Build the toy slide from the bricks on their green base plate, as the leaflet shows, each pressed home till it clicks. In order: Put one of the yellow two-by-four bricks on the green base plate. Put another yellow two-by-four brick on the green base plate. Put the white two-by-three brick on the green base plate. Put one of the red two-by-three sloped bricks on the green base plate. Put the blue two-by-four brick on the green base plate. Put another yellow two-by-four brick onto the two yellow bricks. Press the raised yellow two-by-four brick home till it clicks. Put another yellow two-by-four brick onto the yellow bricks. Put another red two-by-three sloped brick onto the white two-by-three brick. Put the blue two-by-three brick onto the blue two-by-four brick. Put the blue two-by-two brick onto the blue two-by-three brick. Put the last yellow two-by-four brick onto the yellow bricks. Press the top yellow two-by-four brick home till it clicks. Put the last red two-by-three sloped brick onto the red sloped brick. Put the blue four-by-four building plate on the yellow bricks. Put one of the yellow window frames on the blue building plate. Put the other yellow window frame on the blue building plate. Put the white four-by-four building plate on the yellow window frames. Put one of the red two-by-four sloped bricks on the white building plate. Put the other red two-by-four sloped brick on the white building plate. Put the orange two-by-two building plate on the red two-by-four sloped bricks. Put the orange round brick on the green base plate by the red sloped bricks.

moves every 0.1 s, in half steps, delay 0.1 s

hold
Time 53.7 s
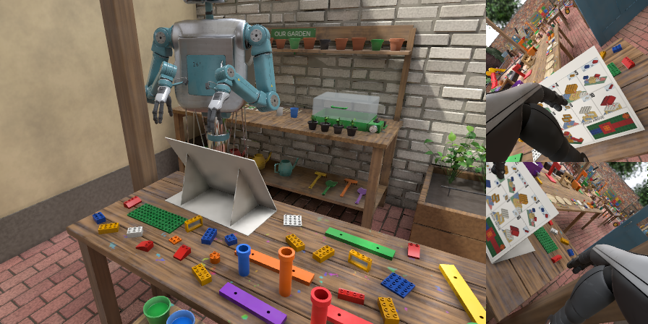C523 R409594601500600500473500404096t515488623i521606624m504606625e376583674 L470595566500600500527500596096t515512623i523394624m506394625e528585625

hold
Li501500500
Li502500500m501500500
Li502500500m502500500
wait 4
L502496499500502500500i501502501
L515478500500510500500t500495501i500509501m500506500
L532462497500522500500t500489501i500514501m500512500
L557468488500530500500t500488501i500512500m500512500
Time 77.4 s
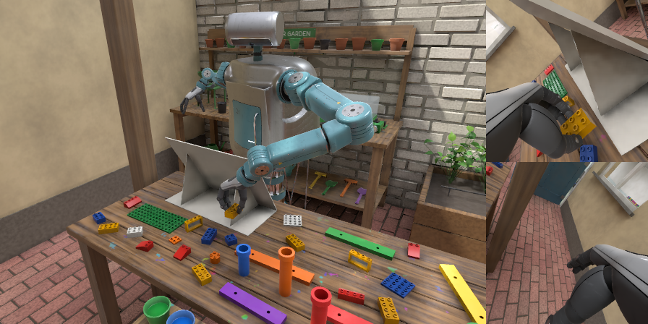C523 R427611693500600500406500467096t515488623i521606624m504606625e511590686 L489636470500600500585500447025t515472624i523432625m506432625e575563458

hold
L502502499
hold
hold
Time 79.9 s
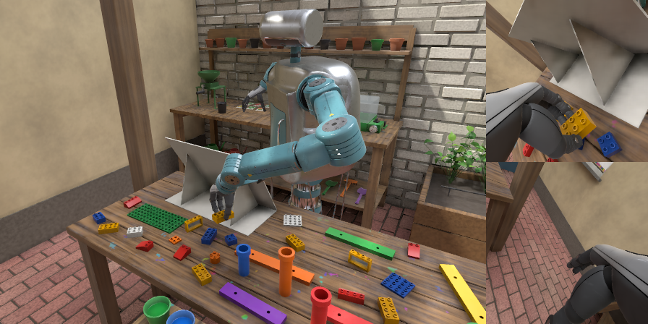C523 R514611693500600500400500508096t515488623i521606624m504606625e588590652 L481636463500600500556500417025t515472624i523432625m506432625e553561418

L472462515500492500500
L448466531500488500500
L425482543500486500500
L413494551500486500500
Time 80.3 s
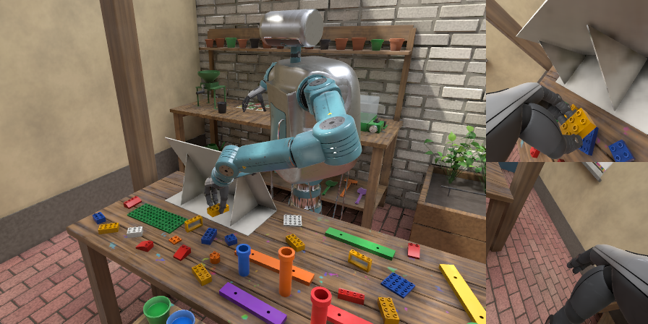C523 R515611693500600500400500508096t515488623i521606624m504606625e589590652 L475631466500600500560500420025t515472624i523432625m506432625e549561418

L409496552500486500500
L410498553500486500500
L409500552499484501500e413508539
L409504552500484503500e416506545
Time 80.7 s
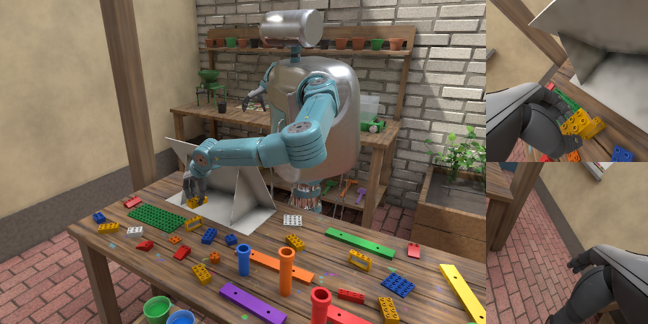C523 R515611693500600500400500508096t515488623i521606624m504606625e589590652 L456630477501600500568500427025t515472624i524432625m506432625e531565424

L409508552501484501500
L413520551500486500500
L417532549499486501500
L427548544499486501500
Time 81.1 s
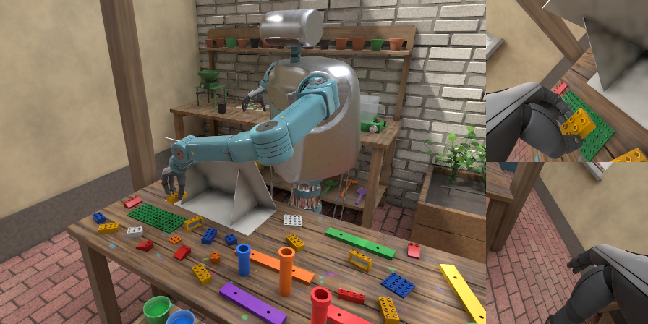C523 R514611693500600500400500508096t515488623i521606624m504606625e589590652 L437632488501600500576500435025t515472624i524432625m506432625e514567434

L436562537499486501500
L456570525500486503500
L475572512501488501500
L492560503
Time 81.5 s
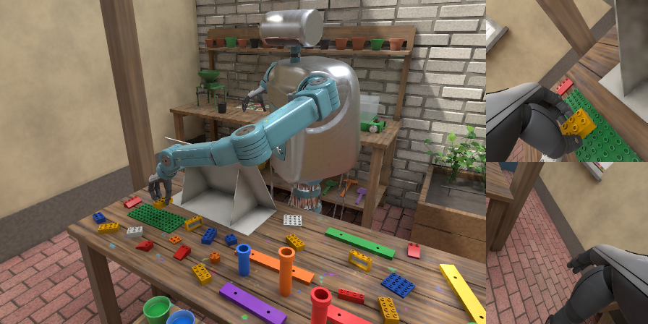C523 R514611693500600500400500508096t515488623i521606624m504606625e589590652 L424643496500600500582500443025t515472624i524432625m506432625e503574448

L497544500499496501500e495516517
L500526500499498501500
L500512500
L501506499
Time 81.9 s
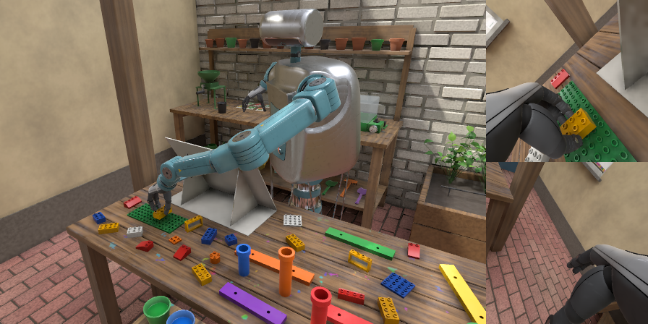C523 R514611693500600500400500508096t515488623i521606624m504606625e589590652 L422653496500600500584500446025t515472624i524432625m506432625e502578452

hold
hold
hold
L498502496501500501500
L498504493
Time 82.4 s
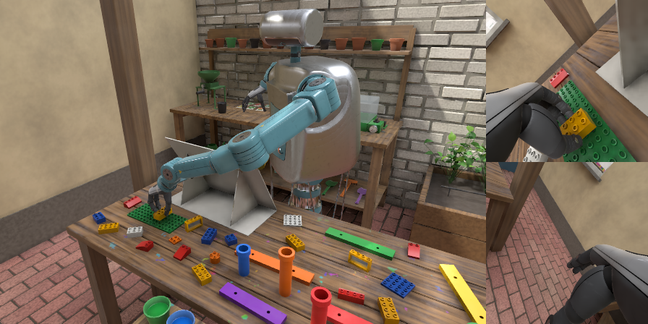C523 R514611693500600500400500508096t515488623i521606624m504606625e589590652 L423654496500600500584500446025t515472624i524432625m506432625e502579452

L500508494503502500500
L499510499
L499512501
L500510500
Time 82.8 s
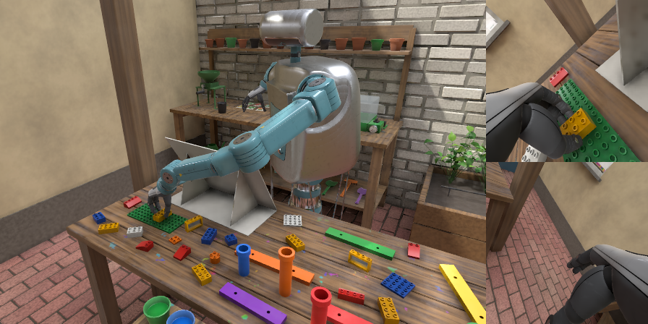C523 R515611693500600500400500508096t515488623i521606624m504606625e589590652 L422655495500600502584501445025t515472624i523432625m506432625e502580452

L500506500
hold
L499502501
L500502503
L501502501
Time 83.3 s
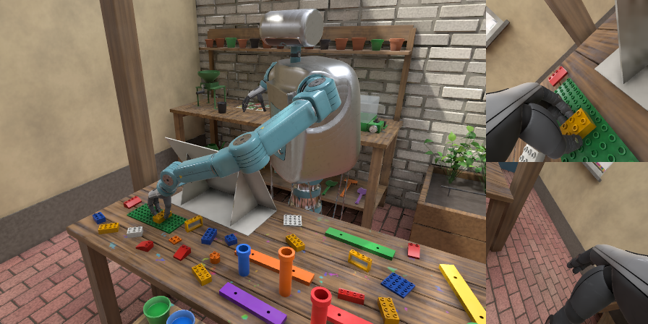C523 R515611693500600500400500508096t515488623i521606624m504606625e589590652 L422656495499600502584501445025t515472624i523432625m506432625e502581453

L503504500
L501510499
L501516499
L501522499
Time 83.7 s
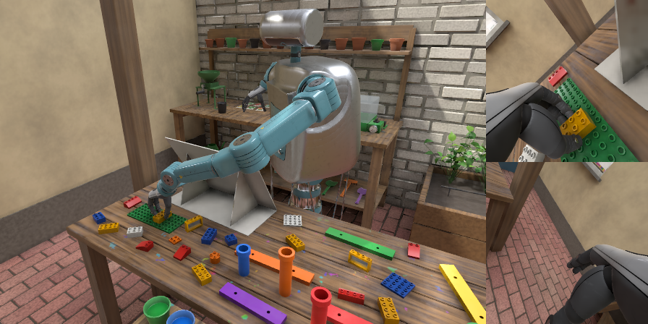C523 R515611693500600500400500508096t515488623i521606624m504606625e589590652 L422657495499600502584502445025t515472624i524432625m506432625e502581453

L504528498
L504528498499500499500t505463483i498517494
hold
hold
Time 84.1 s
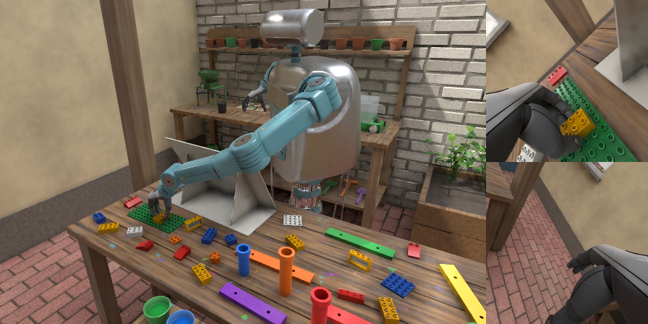C523 R515611693500600500400500508096t515488623i521606624m504606625e589590652 L422658496498600502584502445025t515473624i523433625m506433624e502582454

L506524497497500500500
R497498500 L506526497496500502500
L504526498499500499500
L501526499501500496500
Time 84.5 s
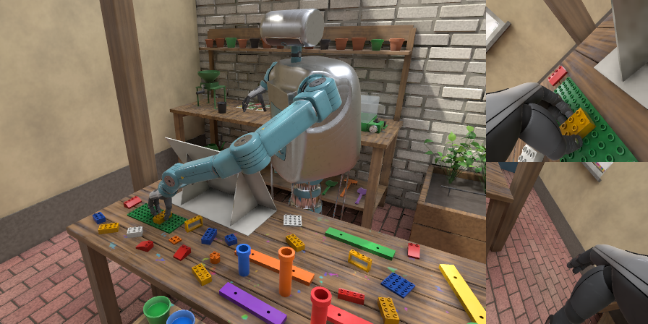C523 R515611693500600500400500508096t515488623i521606624m504606625e589590652 L422658496497600501584503445025t515473624i523433624m506433624e502582453

L501526499503500494500
L503526497503500494500
L504522498
L504518498497500500500
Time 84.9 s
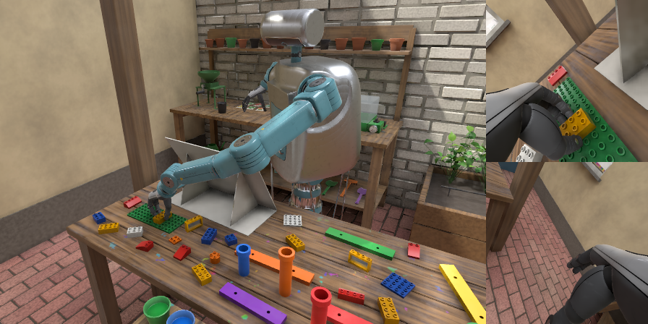C523 R515611693500600500400500508096t515488623i521606624m504606625e589590652 L422658496499600503584502445025t515473624i523433624m506433624e502583454

L504514498
R499498499 L504510498
L504506498
L504502498t503471490i498513497m500514495
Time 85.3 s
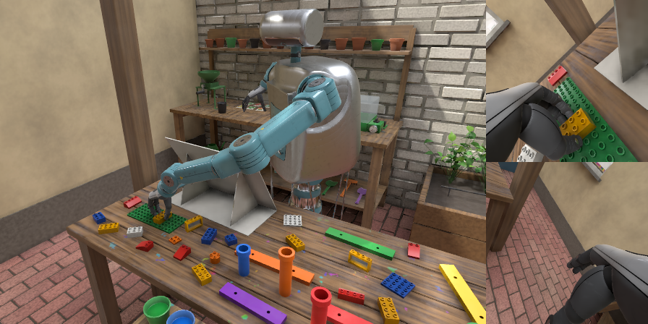C523 R515610693500600500400500508096t515488623i521606624m504606625e589590652 L422657496499600502584502445025t515473624i523433624m506433624e502582454

Lt501490498i499505499m500505499
Lt500501500i500500499m500500499
Lt500501500i500499500m500499500
Lt500501500i500498500m500499500
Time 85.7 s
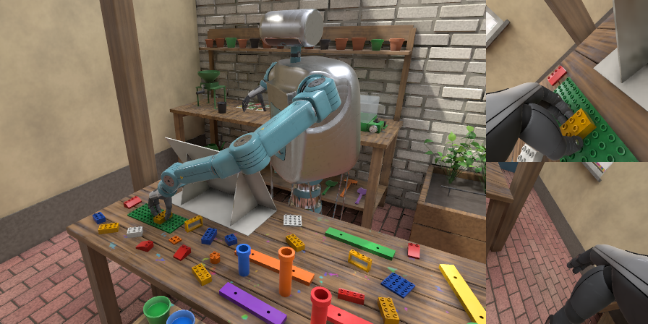C523 R515610693500600500400500508096t515488623i521606624m504606625e589590652 L423657495499600502584502445029t515475624i523431624m506432625e502582453

Lt500502500i500498500m500498500
Lt500506500i500495500m500495500
Lt500507500i500495500m500494500
Lm500497500
Li501500500
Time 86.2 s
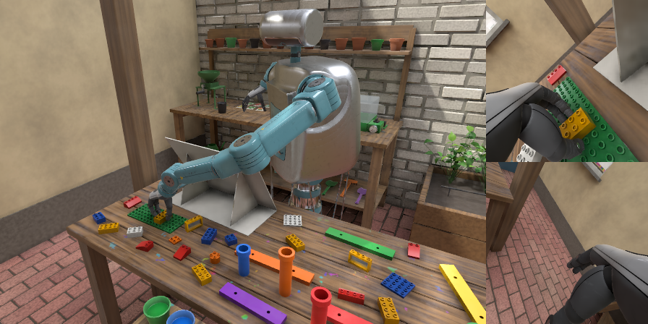C523 R515610693500600500400500508096t515488623i521606624m504606625e589589652 L423658495499600501584501445038t515480624i523426625m506427625e502582453

L500494500t500499501i501501501
L500470500500502500500i500501501m500500501
L504442498e500464473
L525422490500506500500e513450450
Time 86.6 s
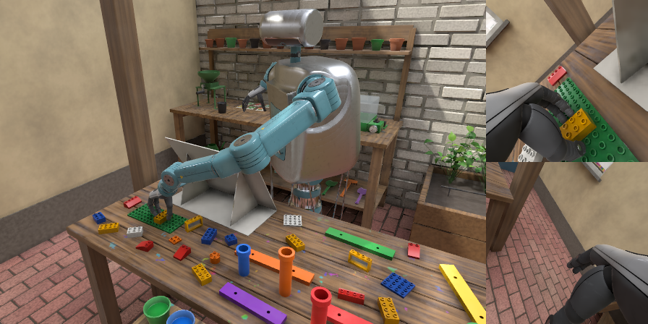C523 R515610693500600500400500508096t515488623i521606624m504606625e589590652 L423655495499600501583501445041t515481625i524426625m506426625e503581452

L552422482500512500500t500502500i500498500m500498500
L577440473500514500500t500508500i500492500m500492500
L595464468501514499500t500513500i500487500m500487500
L606484464500514497500t500516500i500484500m500485500
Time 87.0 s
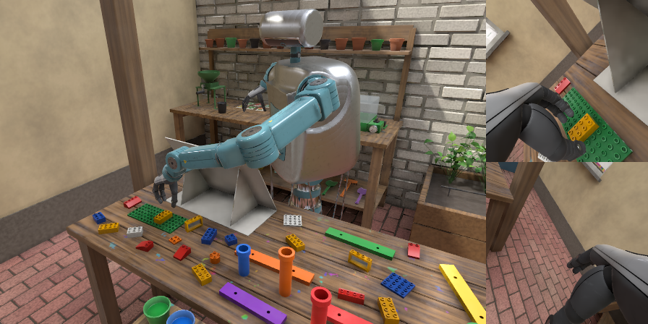C523 R515610693500600500400500508096t515488623i521606624m504606625e589590652 L432640492498600501580502439045t515483625i524423626m506423626e509571439

L610494463500514497500
L609502461500514497500e585480445
L609506458501514499500e587480452
L606506456501514499500e589480459
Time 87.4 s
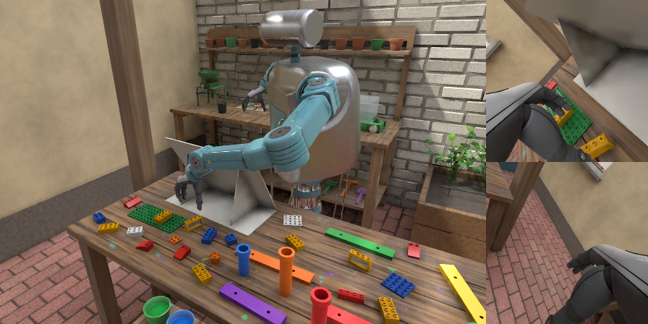C523 R515610693500600500400500508096t515488623i521606624m504606625e589590652 L454638484499600501573501432075t515498625i524408626m506408626e526568426

L606506456500514497500
L607500460499514499500
L610496465499514499500
L609494467501514499500
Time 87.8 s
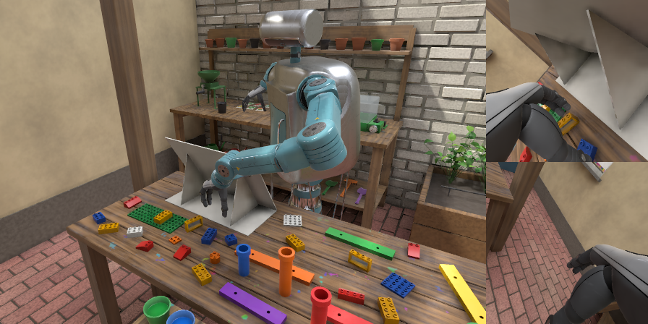C523 R515610693500600500400500508096t515488623i521606624m504606625e589590652 L477639476499600501566501425076t515499625i524408626m506408626e546563419

L607496466501514499500
L609500467499512499500
L609502470499512499500
L609502470500514497500
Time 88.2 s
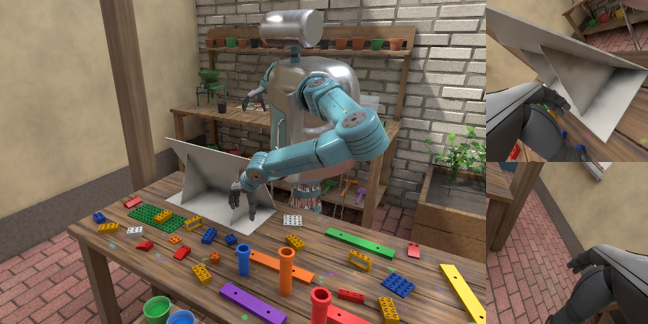C523 R515610693500600500400500508096t515488623i521606624m504606625e589590652 L500638469499600500559501419076t515499625i524408626m506408626e567556417

L607502466500514497500
L606502464499514499500e588464529
L602504466500514500500
L589514471500514500500
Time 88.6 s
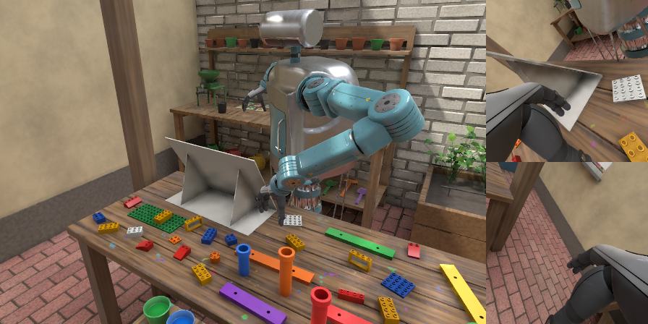C523 R515610693500600500400500508096t515488623i521606624m504606625e589590652 L522638462500600500551500414076t515499625i524408626m506408626e586548422

L572528474499512499500
L542538484499508499500
L518538492
L504528498500502500500
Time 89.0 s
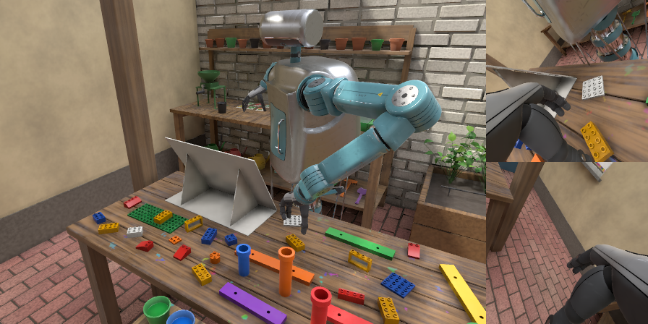C523 R515610693500600500400500508096t515488623i521606624m504606625e589590652 L537643457500600500544500410076t515499625i524408626m506408626e595545426

L500514500
hold
hold
hold
L500518500
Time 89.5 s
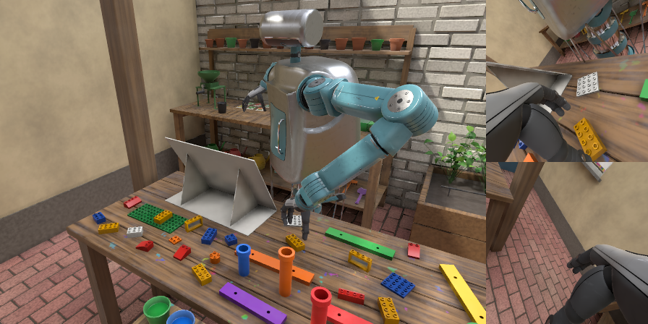C523 R515610693500600500400500508096t515488623i521606624m504606625e589590652 L538647457500600500543500410076t515499625i524408626m506408626e592547425

L500538500500502500500
L499546499
L499544499
L500534500
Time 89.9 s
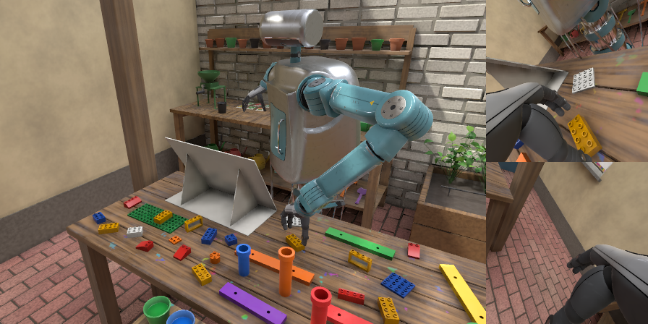C523 R515610693500600500400500508096t515488623i521606624m504606625e589590652 L538653457500600500543500410076t515499625i524408626m506408626e588550422

L500524500
L500514500
hold
hold
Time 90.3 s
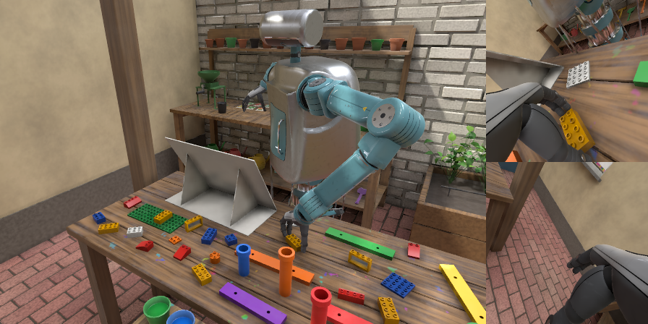C523 R515610693500600500400500508096t515488623i521606624m504606625e589590652 L538659457500600500543500410076t515499625i524408626m506408626e584553421

Li500502500m500502500
Lt501497500i500504500m500504500
Lm500505500
Li500504500m500505500
Lt500497500i500504500m500505500
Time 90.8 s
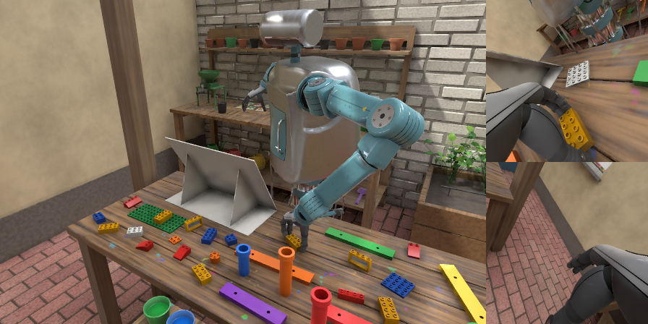C523 R515610693500600500400500508096t515488623i521606624m504606625e589590652 L538659457500600500543500410070t515497625i524411626m506412626e584553421

Li500504500m500505500
Lt500497500i500504500m500505500
Lt500497500i500504500m500505500
Lt500502500i500504500m500501500
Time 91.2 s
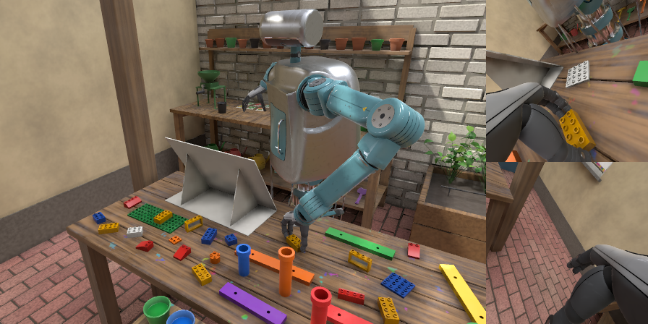C523 R515610693500600500400500508096t515488623i521606624m504606625e589590652 L538659457500600500543500410063t515494625i524416626m506418626e584553421

Li500505500
hold
Lt500494500i500502500m500504499
Lt501477499i499508499m500511497
Lt502462494i499516497m500518495
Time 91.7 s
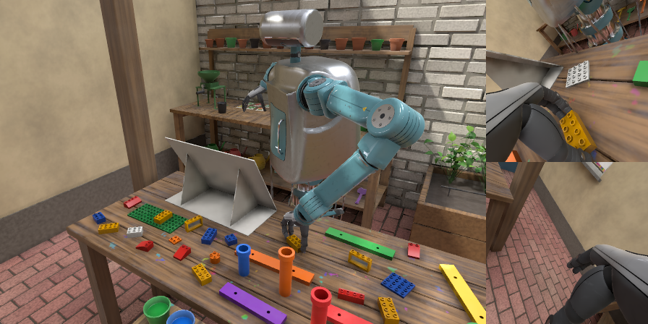C523 R515610693500600500400500508096t515488623i521606624m504606625e589590652 L538659457500600500543500410061t515495625i524420626m506420625e584553421

L500496500t503459492i498519496m500519494
L499472501500504500500t503458491i498521496m499521494
L497446500500508500500i498522496
L491422498500516500500
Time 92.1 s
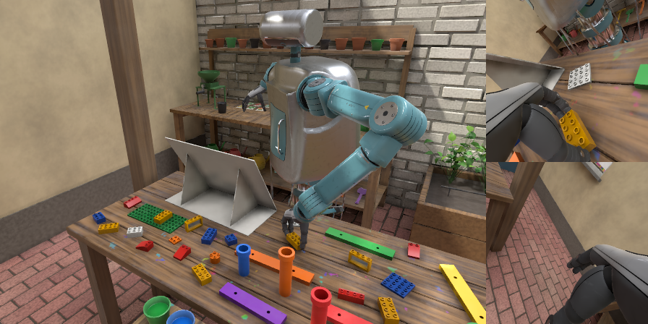C523 R515610693500600500400500508096t515488623i521606624m504606625e589590652 L538655457500600500541500409057t515493625i523420625m506421625e585552421

L486408495500522500500m500521494
L468406490500526500500
L448414485500526500500
L427434479501526499500
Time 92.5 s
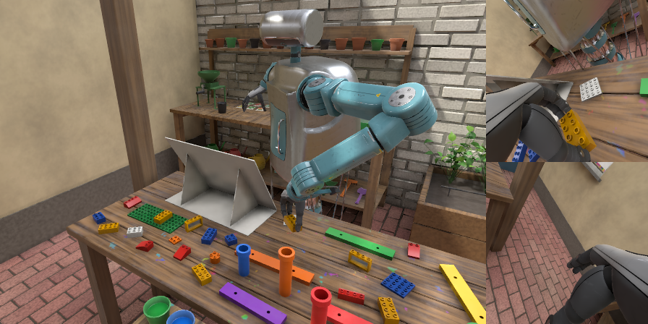C523 R515610693500600500400500508096t515488623i521606624m504606625e589590652 L533637455500600499526500403057t515493625i524421625m506421625e592546425

L417460475501526499500
L425494478500522500500
L444518484500518500500
L470518491
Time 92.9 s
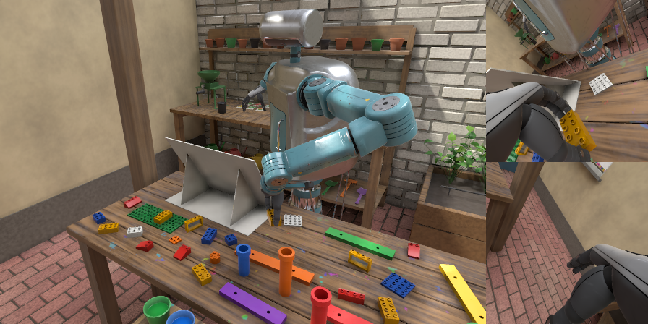C523 R515610693500600500400500508096t515488623i521606624m504606625e589590652 L518631451500600500509500400057t515493625i524421625m506421625e581550420

hold
L499500501499500501500
hold
L500500500
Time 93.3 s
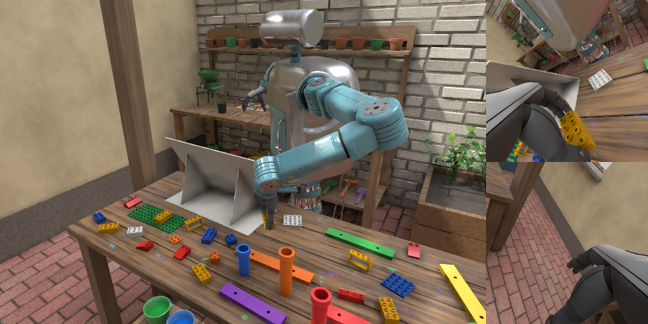C523 R515610693500600500400500508096t515488623i521606624m504606625e589590652 L516632450500600500506500400057t515493625i524421625m506421625e575552419

B503498498
B510492493
B519484486
B529476479
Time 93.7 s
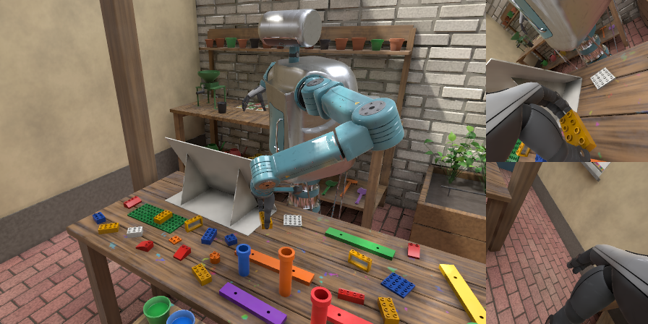C523 R514610695500600500400499509096t515488623i521606624m504606625e588590652 L511632452500600500505500400057t515493625i524421625m506421625e573552420

B538470473
B544465468
B547462465
B548460464
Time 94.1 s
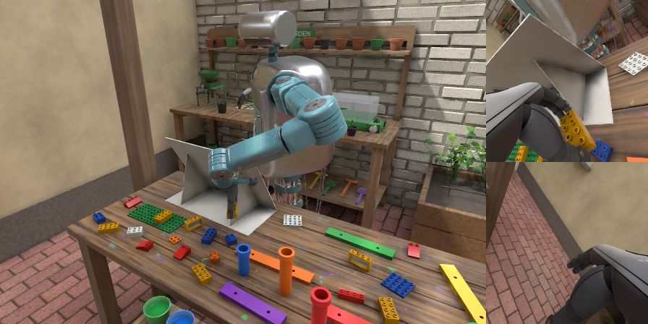C523 R507610710500600500402500518096t515488623i521606624m504606625e578590660 L483632468500600500496500400057t515493625i524421625m506421625e545552429

B548460464
B545463466
B540468470
B532474476
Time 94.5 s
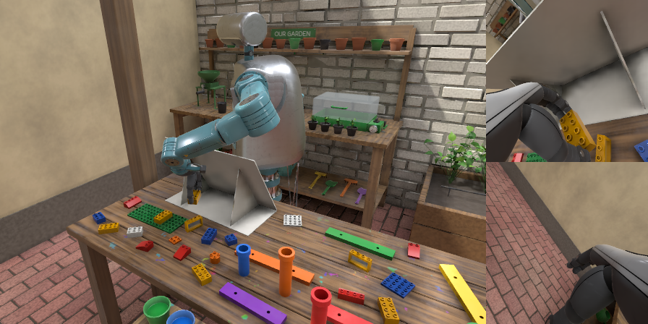C523 R500610729500600500404500528096t515488623i521606624m504606625e566590671 L451632491500600499486499401057t515493625i524421625m506421625e508552445

B524481482
B514488489
hold
R504498497500500500500
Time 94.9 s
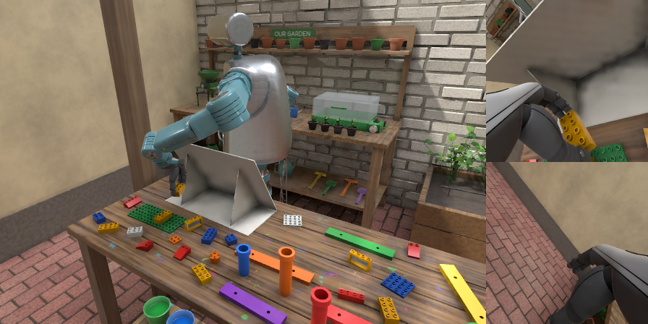C523 R498611737500600500405500532096t515488623i521606624m504606625e560590678 L438632502500600499481499402057t515493625i524421625m506421625e489552456

hold
hold
R496502503
hold
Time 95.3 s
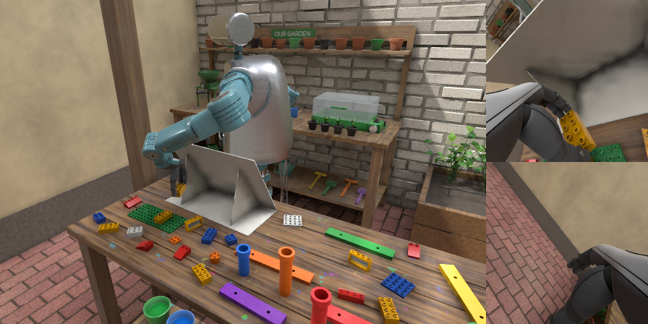C523 R499610737500600500405500532096t515488623i521606624m504606625e560589678 L439632501500600499481500402057t515493625i524421625m506421625e489552456

hold
hold
L482486500500508500500
L460476499500516500500
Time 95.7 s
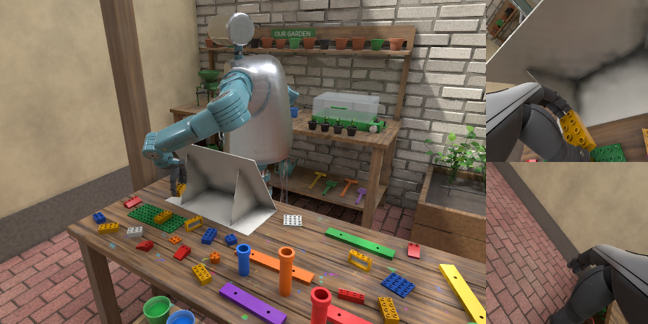C523 R499610737500600500405500532096t515488623i521606624m504606625e560590678 L439632501500600499481500402057t515493625i524421625m506421625e489552456

L434486497500522500500
L416510496500526500500
L416538496500530500500
L428558498500530500500
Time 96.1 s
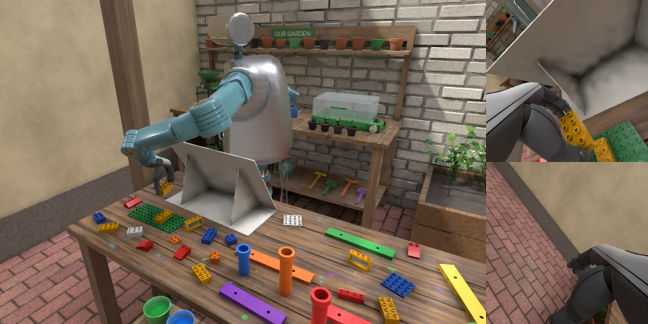C523 R499610737500600500405500532096t515488623i521606624m504606625e560590678 L424631501500600500464500407057t515493625i524421625m506421625e476556458

L454568498500526500500
L476568499499522502500
L492558498499516502500
L498542499
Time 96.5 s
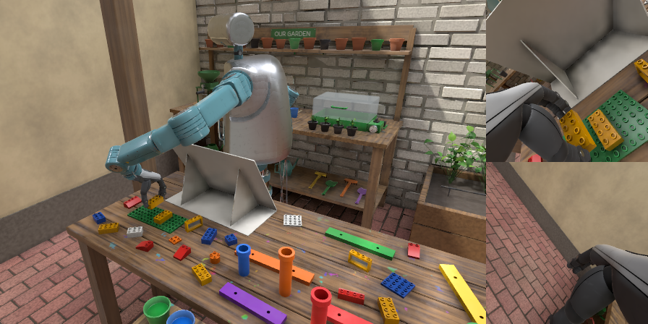C523 R499610737500600500405500532096t515488623i521606624m504606625e560590678 L415645500500600500448500415057t515493625i524421625m506421625e460564464

L500526500
L500512500
L500504500500502500500
hold
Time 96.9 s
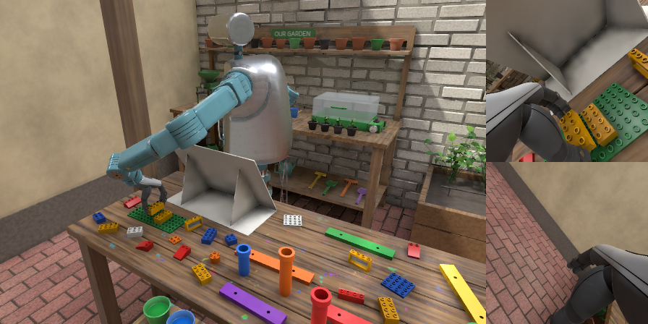C523 R499610737500600500405500532096t515488623i521606624m504606625e560590678 L415650500500600500446500416057t515493625i524421625m506421625e458567466

hold
hold
L502502505497500501500
L504504509496502500500
L503510506
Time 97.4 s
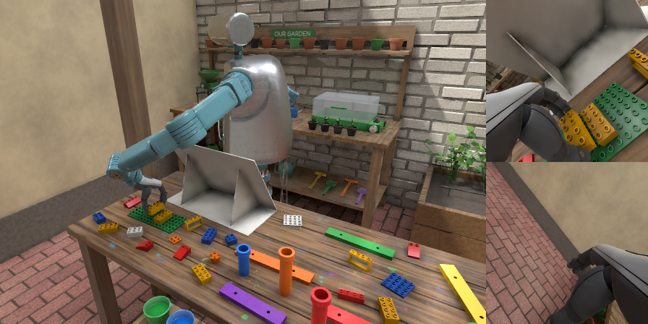C523 R499610737500600500405500532096t515488623i521606624m504606625e560590678 L415650500500600500446500416057t515493625i524421625m506421625e457567466

L501518503e490502506
L500522500
L501518498
L503514499
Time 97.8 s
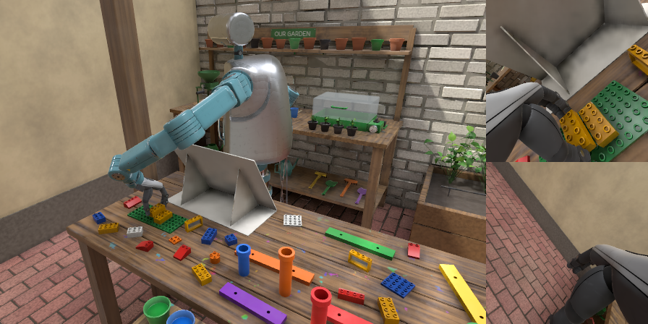C523 R499610737500600500405500532096t515488623i521606624m504606625e560589678 L416653501500600498445499417057t515493625i524421625m506421625e456568467

L501510498
L500510500
L500508500
L499506502
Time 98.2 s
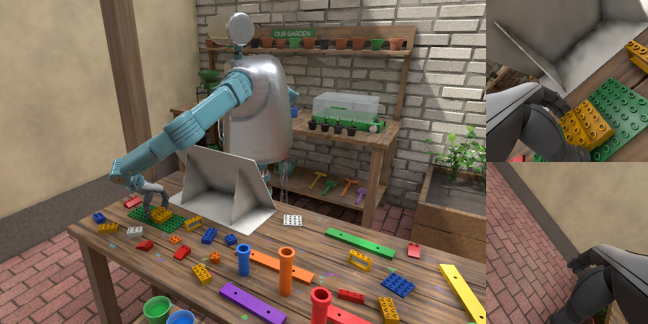C523 R499610737500600500405500532096t515488623i521606624m504606625e560589678 L416656501500600498445499416057t515493625i524421625m506421625e456569467

hold
L502500501
L503502499
L502502496
